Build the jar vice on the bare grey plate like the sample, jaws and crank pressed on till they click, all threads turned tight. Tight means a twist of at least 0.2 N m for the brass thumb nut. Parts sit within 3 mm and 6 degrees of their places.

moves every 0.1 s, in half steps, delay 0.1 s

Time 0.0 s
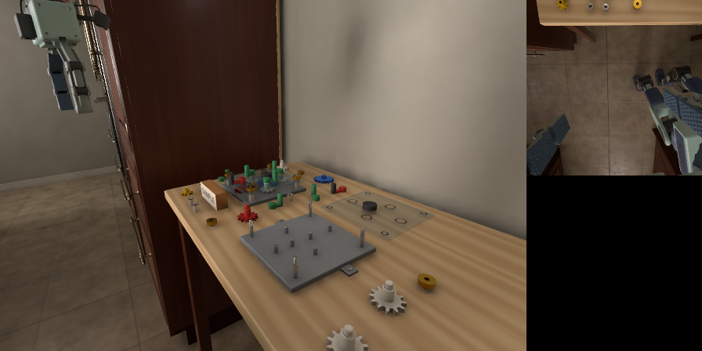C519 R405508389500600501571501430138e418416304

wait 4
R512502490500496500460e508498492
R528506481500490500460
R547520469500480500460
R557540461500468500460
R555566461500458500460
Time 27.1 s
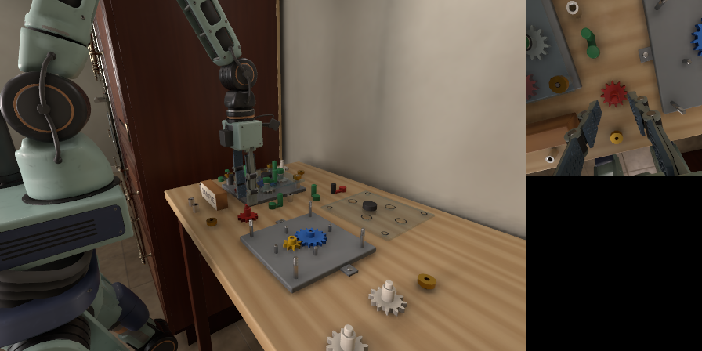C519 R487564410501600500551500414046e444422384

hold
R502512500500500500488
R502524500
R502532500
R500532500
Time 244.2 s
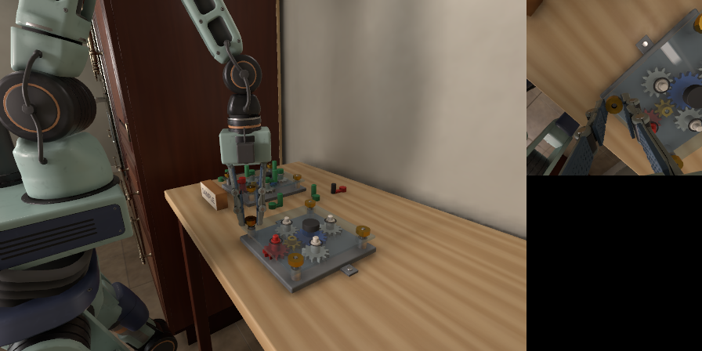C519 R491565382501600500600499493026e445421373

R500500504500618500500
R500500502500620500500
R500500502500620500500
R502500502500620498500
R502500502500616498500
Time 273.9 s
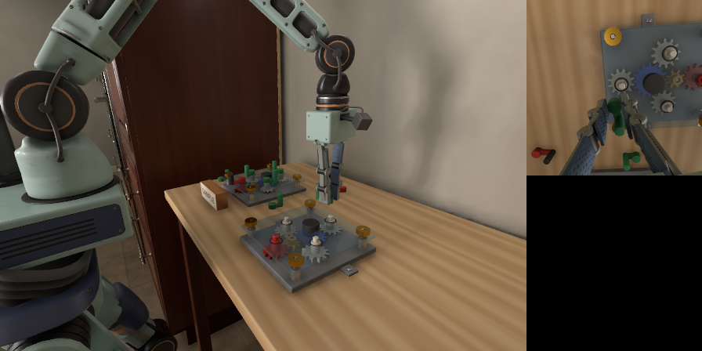C519 R535558390502600502427502432021e464435393

R500518480498494502500
R500514494
hold
hold
hold
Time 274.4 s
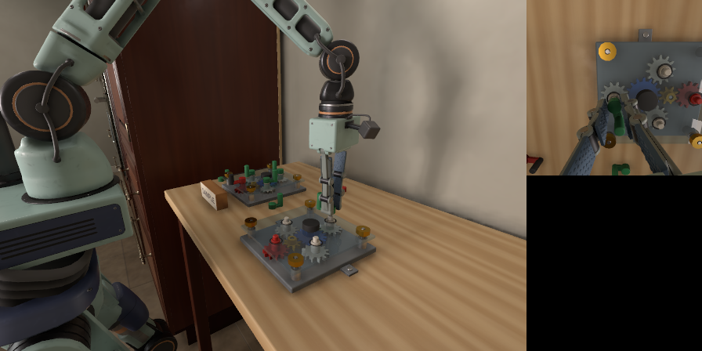C519 R535560385501600501430501428021e467436390

hold
R502502500500502500500
R502506498
R502510498
R500510500
R500510502
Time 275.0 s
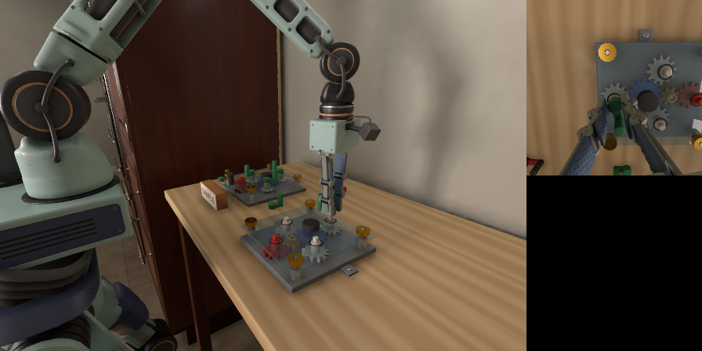C519 R536562385501600501430501429021e467437391

R500512500
R500512500
R500510500
R500512500
hold
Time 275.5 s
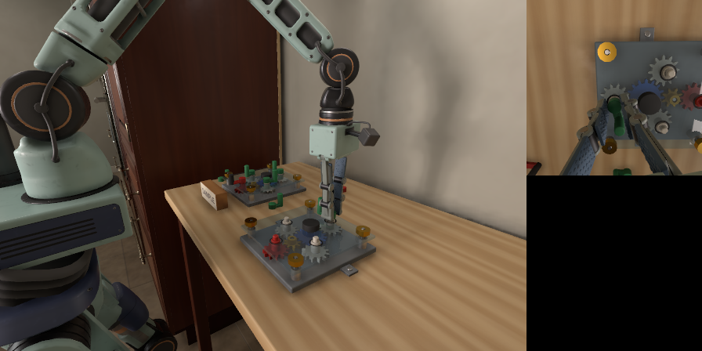C519 R536564385501600501430501429021e469438391

hold
R500506500
R500510500
R500514500
R500518500
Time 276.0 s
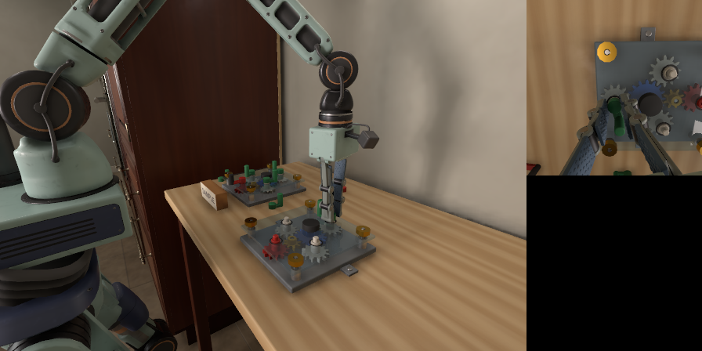C519 R536565385501600501430502429021e469438391

R500522500
R500526500
hold
hold
hold
R502512500
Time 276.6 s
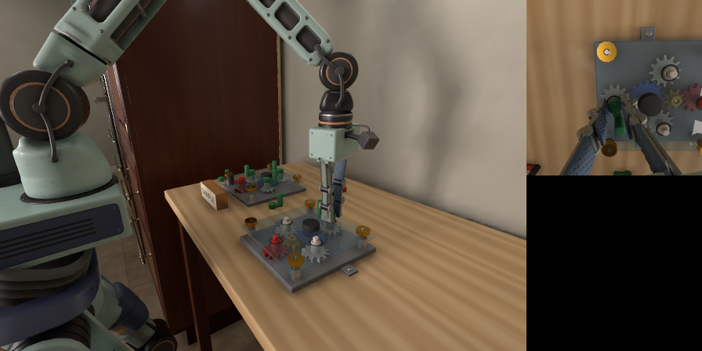C519 R536565385501600501430502429021e469439391

R502502500
R500500500
R500500500498502500512
hold
R502498500500500500500
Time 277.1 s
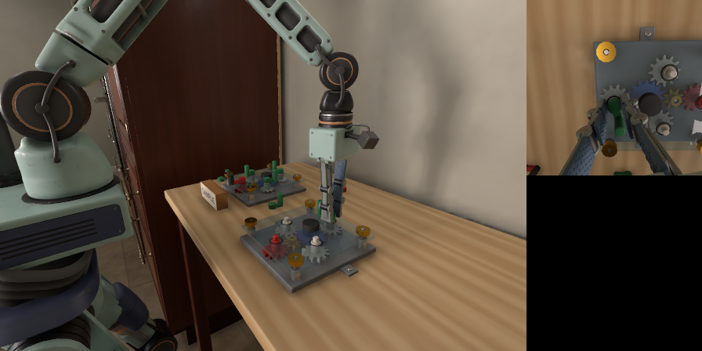C519 R536565385501600500429501430027e469438391

hold
R500500500
hold
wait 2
R500484500500500500517
R498466502500498500500
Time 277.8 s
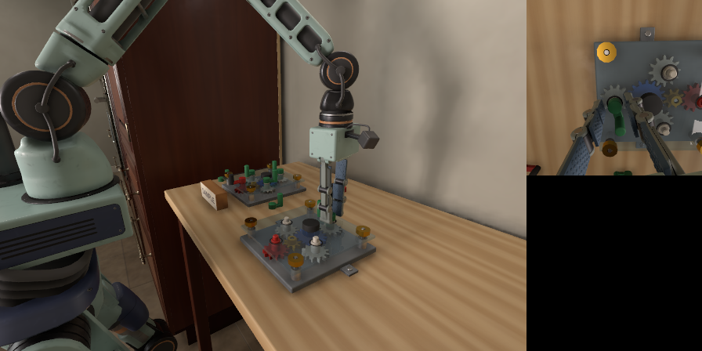C519 R536565385501600500429501429033e469438391

R490448516500492500500
R475440533500486500500
R455450559500482500500
R436470581500476500500
R428486592498472500500
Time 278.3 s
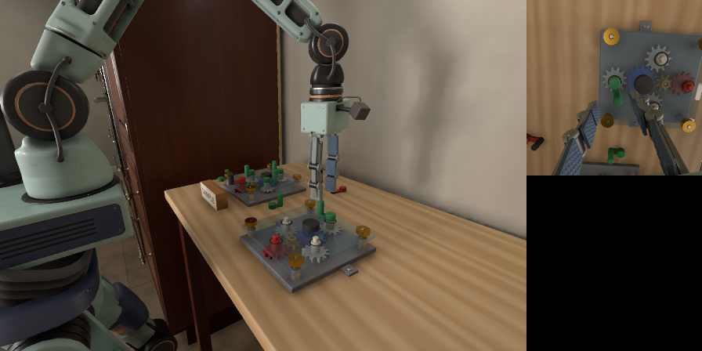C519 R530552392501600501436502423050e459431391

R428496596498468500500
R426500596500466502500
R428500594500464502500
R426500596500462502500
R426500596500462502500
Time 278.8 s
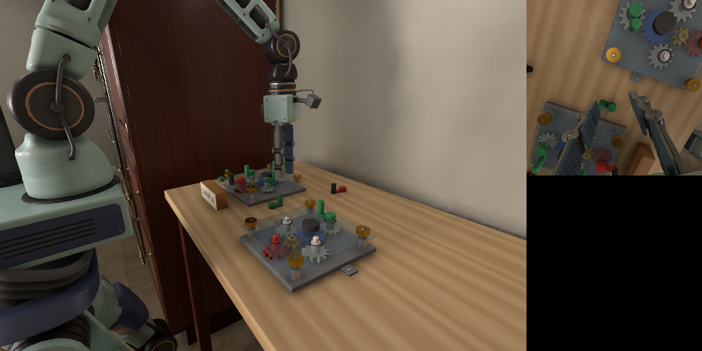C519 R510550418502600500462501407050e445425395

R426500596502460500500
R428502596502460500500e469500525
R428502596500462502500
R428500596500462502500
R426500596500462500500
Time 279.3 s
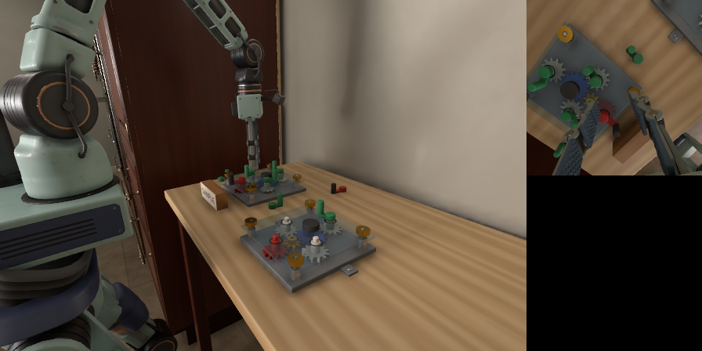C519 R490551444501600500499500400050e436425402

R426500594500464500500
R428502594500466500500
R428504596502468502500
R430514592502470502500
R434526586502474500500
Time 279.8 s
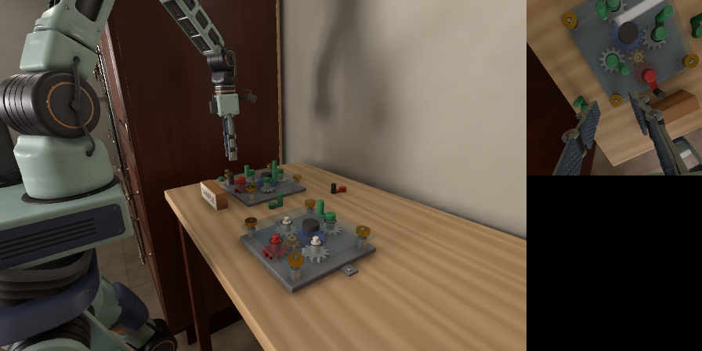C519 R469551470501600500532500405050e431428411

R453544563500480500500
R469556539502486500500
R488548516502492500500
R498530502502496500500
R502514498
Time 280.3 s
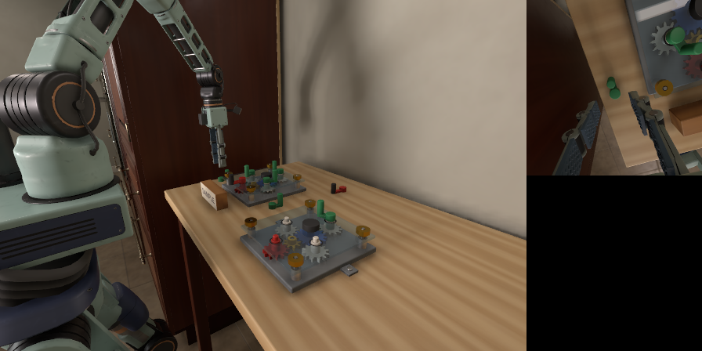C519 R457562485501600500548499412050e430436423

R502504500
hold
hold
R500516498500500500488
R502532498
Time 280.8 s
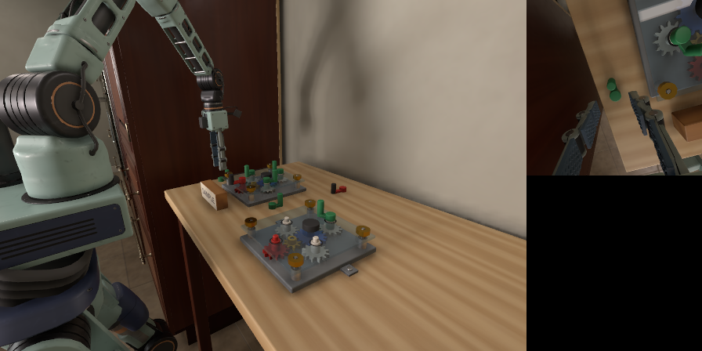C519 R458564485501600501548500412050e431437423

R500544498
R500546500500498500500
R500538500
R500524500
R500512500
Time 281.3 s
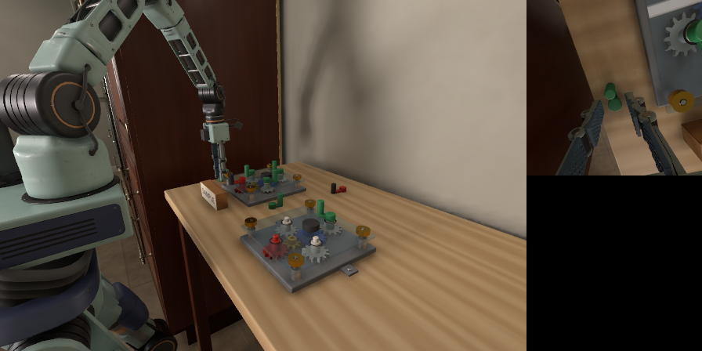C519 R458575485501600500549500413038e433442428

hold
hold
R500498500500500500474
hold
hold
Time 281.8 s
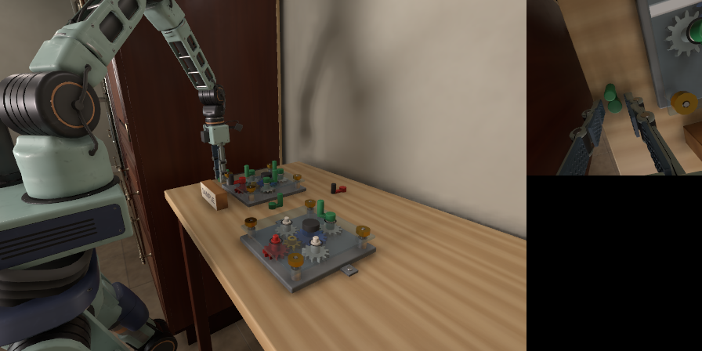C519 R458576485501600501549500413031e433442429

hold
hold
hold
hold
hold
R500484500500504500500
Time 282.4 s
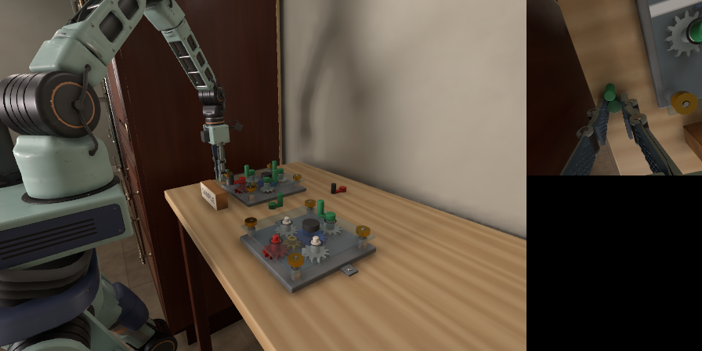C519 R458576485501600501549500413021e433442429

R500464500500508500500
R500438498500518500500
R504420492500530500500
R519424464500542500500
R533440437500552500500
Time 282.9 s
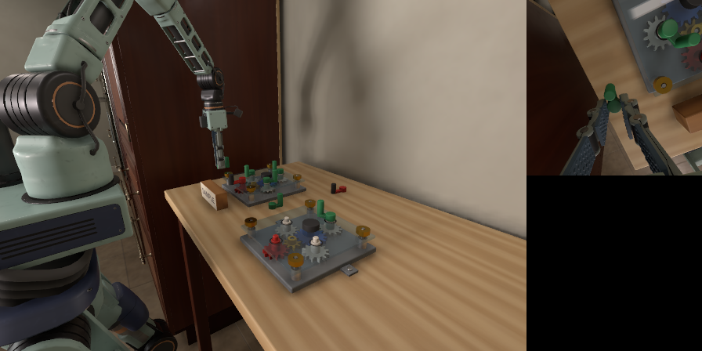C519 R459561483502600501533501406021e430436423

R546464413500564502500
R554484397500572502500
R559494389500580500500
R559498389498584500500
R557500389498588500500
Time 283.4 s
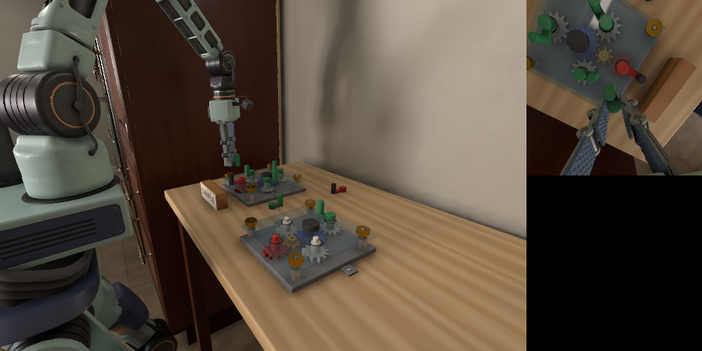C519 R473554457501600501468502405021e429426409

R557500389498590500500
R557500391500590500500
R557500391500590500500
R557500391498588500500
R557500389498588500500
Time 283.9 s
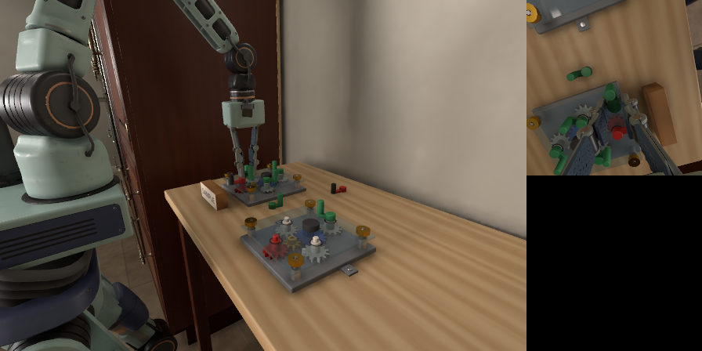C519 R488554427500600501407501463021e431423400

R559500389498584500500
R559500391498576500500
R557500393498568498500
R554504395498562498500
R546516411498548500500
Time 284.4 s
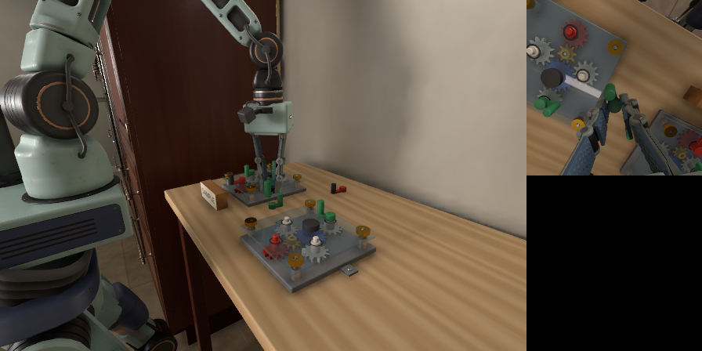C519 R504554397501600501406500535021e439424397

R538526433498534500500
R521530462498520498500
R506526486500510498500
R498516498
hold
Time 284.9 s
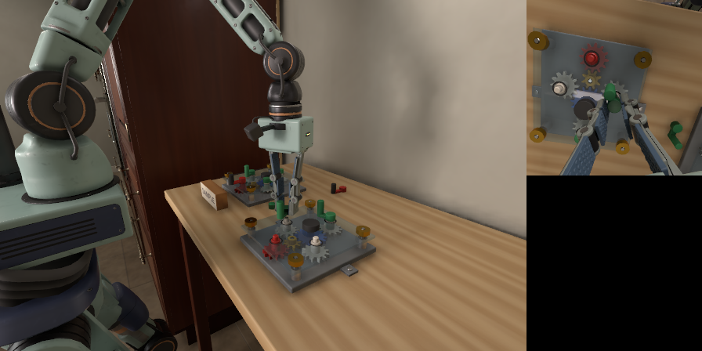C519 R511561385500600500418500557021e450429398

hold
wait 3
R500502500498498500500
R498506500498494500500
R498508500
R498510498
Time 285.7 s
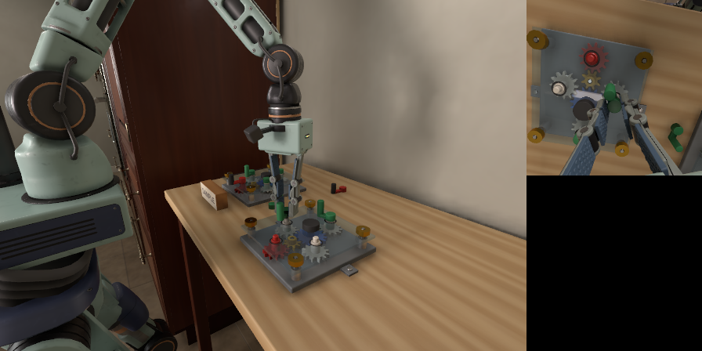C519 R511561385501600500416501554021e450429399

R500512500
R500512500
R500510500
R500508500
R500506500
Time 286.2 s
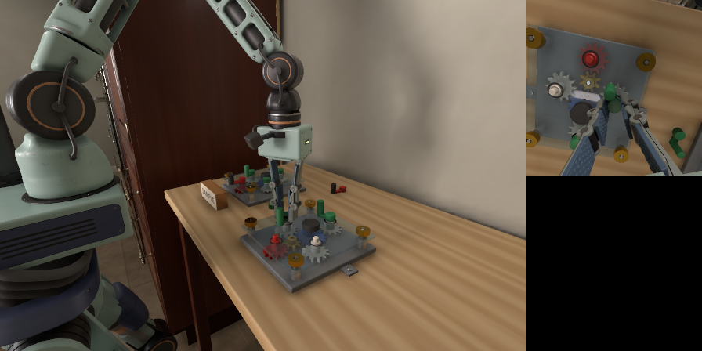C519 R511564385501600500416501554021e452430399

hold
hold
R500504500
R500508500
R500512500
R500514500500500498500
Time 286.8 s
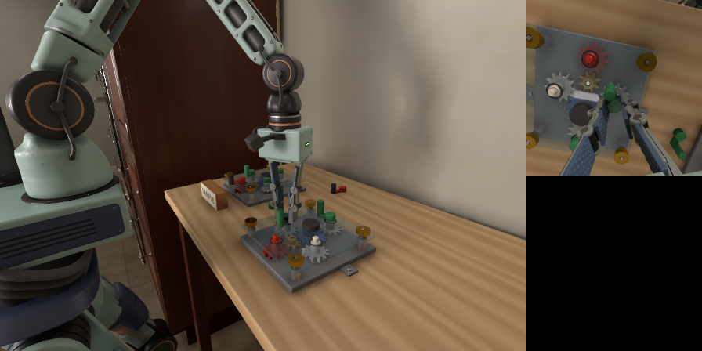C519 R511565385500600500416500554021e453431399

R500518500
R500522500
hold
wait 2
R500510500
R500502500
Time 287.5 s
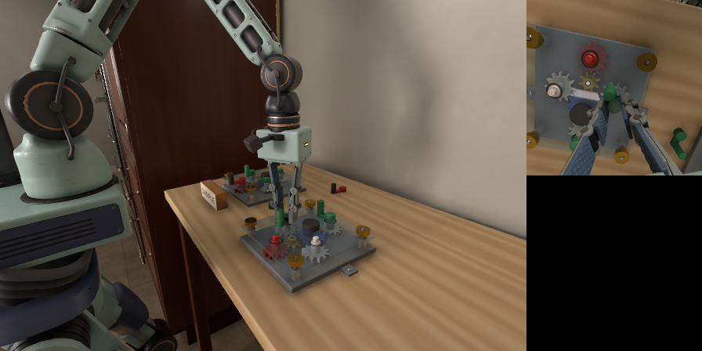C519 R511565385502600500416501554021e453431399

R500500500
R500500500500500500512
hold
hold
hold
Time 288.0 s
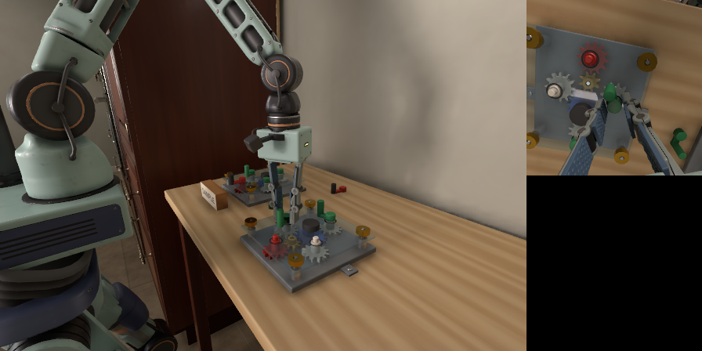C519 R511565385501600500416501554033e453430399

R500498500
R500490500
R500482502
R500482502
R500486500
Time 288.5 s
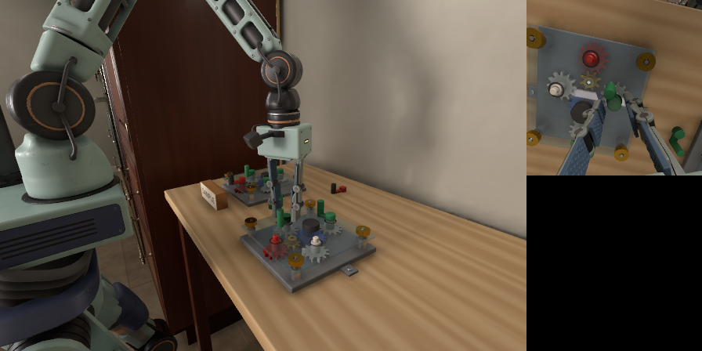C519 R511563385502600500416501554033e451429399

R500492498
hold
hold
R500502502500500500467
hold
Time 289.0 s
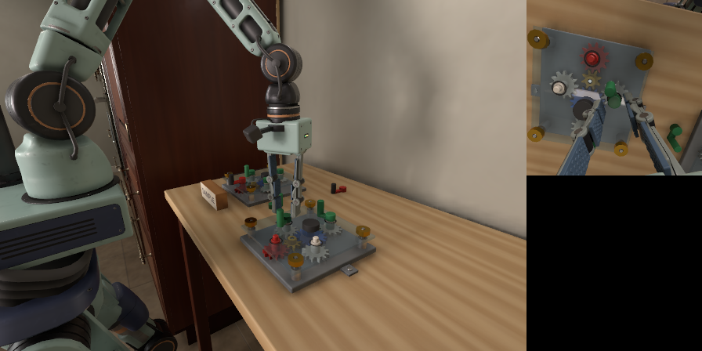C519 R511561385501600500416501554033e450428398

R500500500
hold
hold
hold
R500502500
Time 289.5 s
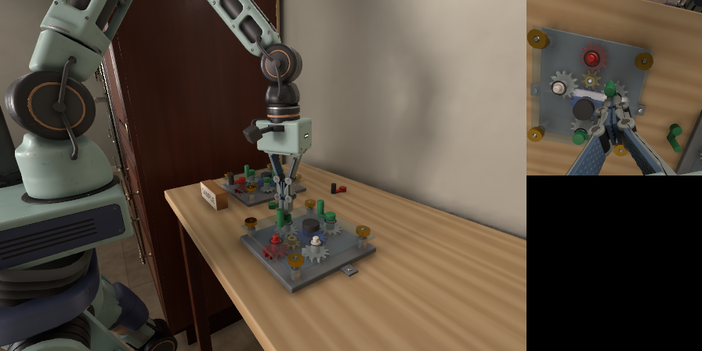C519 R511561385502600500416501554000e450429398

R500506500
R500512500
R500514500
R500512500
R500512500
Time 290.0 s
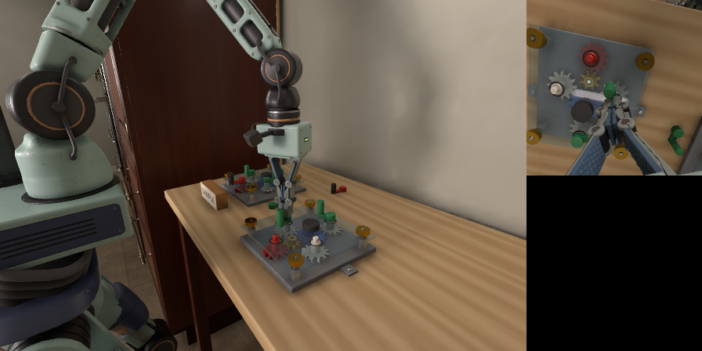C519 R511563385502600500416501554000e451429399

R500516500
R500520500
R500524500498500502500
R500528500
R500532500
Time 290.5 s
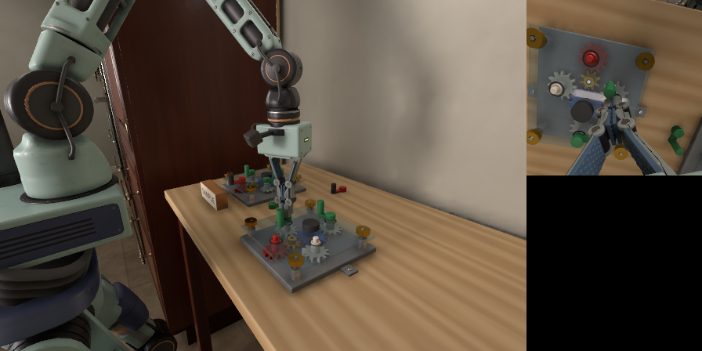C519 R511563385501600500416501554000e452430399

R500530500500500500500
hold
hold
R500502504498490500538
R498478510500476500500
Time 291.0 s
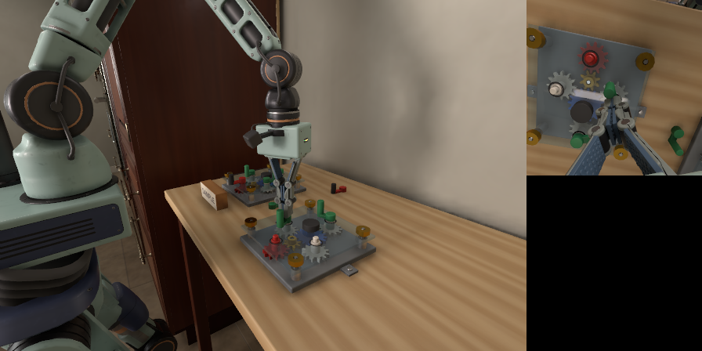C519 R511563385501600500415501553000e452430399

R495468528500450498500
R491474548500424498500
R491492556498410500500
R493498552498406502500
R493500548500406502500
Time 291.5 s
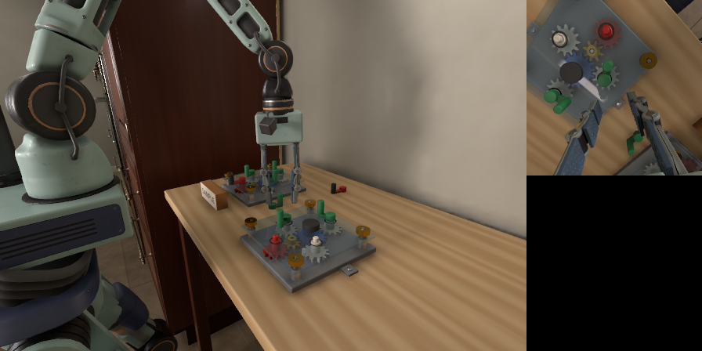C519 R509559395502600500400502494044e446426396

R493500544502408500500
R493500544500408500500
R493500544500406500500
R493500544500406502500
R491500544500406502500
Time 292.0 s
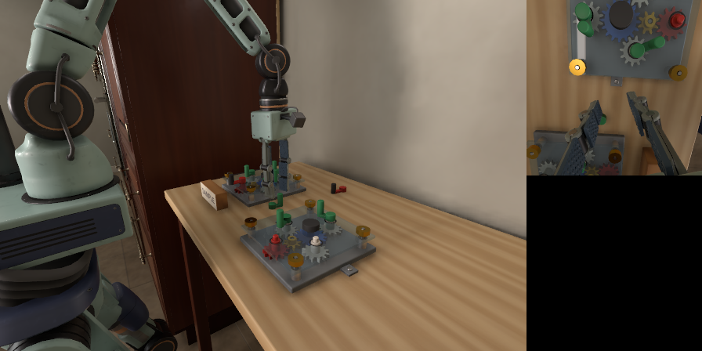C519 R507558408502600501442501418044e446425394

R491502546500408500500
R491504550500406500500
R493512552500408500500
R493520550500416502500
R493524534500440502500
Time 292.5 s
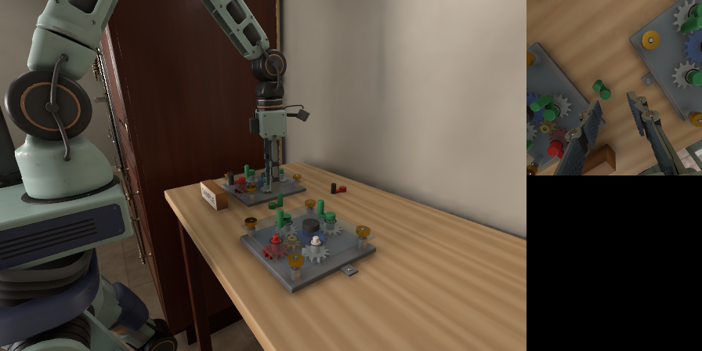C519 R504560421501600501525500403044e449426394

R496522516502468500500
R500514504502486500500
hold
hold
hold
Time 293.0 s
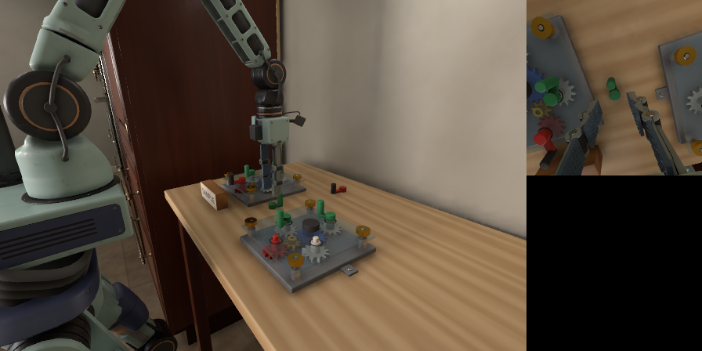C519 R504564424500600501547501412044e452429395

R500516500500502500487
R502534500500504500500
R500544500e519522524
R500544500500502500500e519522522
R500538500
